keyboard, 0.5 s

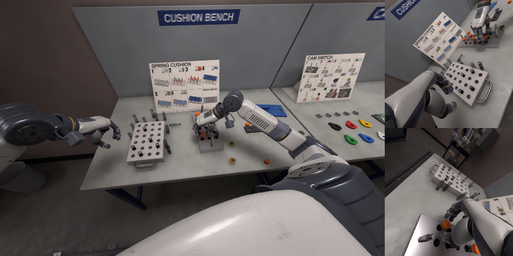R 54 506 397, 0 100 0, -100 0 9, 30, tips 15 24 124, 24 69 125, 7 69 125, -10 40 66, -21 40 59. L -300 394 273, 0 100 0, -37 0 -93, 25, tips 15 -27 124, 24 -67 125, 6 -67 126, -10 -40 66, -21 -39 59. Base. Camera 586, 0 76 65, 100 0 0

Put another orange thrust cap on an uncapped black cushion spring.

R> d58 r51 s22 e1 x1 little 0 -1 1
